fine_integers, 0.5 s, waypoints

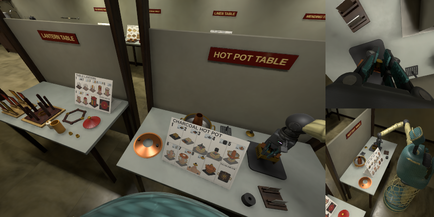R 624 -420 184, 0 1 -100, 60 80 0, 16. Base. Camera 130 23 811, 71 22 -67, 29 -96 0
62444,-41976,18406,-9863,-29762,-73,1588,0,0,0

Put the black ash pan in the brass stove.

55019,-48930,12686,-1269,-31347,-96,0,4,0,1
